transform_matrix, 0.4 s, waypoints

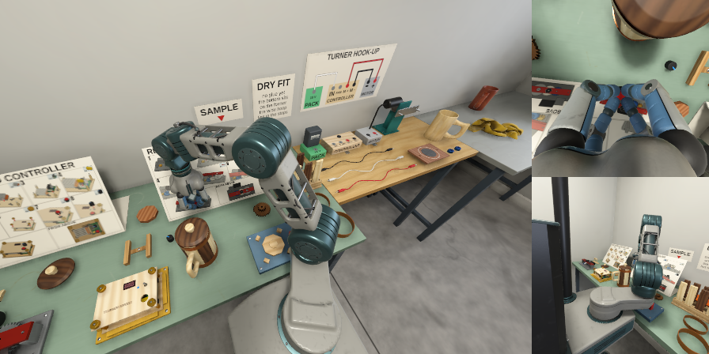R 518 213 118, 0 0 -100, 61 79 0, 10, tips 0 -14 157, 15 0 157, 0 15 158, -15 0 158. Base. Camera 15 133 698, 65 -26 -71, -37 -93 0
matrix: -0.790 0.613 -0.003 0.518 0.613 0.790 -0.001 0.213 0.002 -0.002 -1.000 0.118; gripper: 0.010; thumb: 0.000 -0.014 0.157; index: 0.015 0.000 0.157; middle: 0.000 0.015 0.158; ring: -0.015 0.000 0.158
base: 0.000 0.000 0.000

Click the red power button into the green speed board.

matrix: -0.964 0.266 -0.003 0.453 0.266 0.964 -0.005 0.342 0.001 -0.006 -1.000 0.161; gripper: 0.000; thumb: 0.001 0.000 0.149; index: 0.002 0.001 0.150; middle: 0.002 -0.006 0.145; ring: 0.003 0.001 0.148
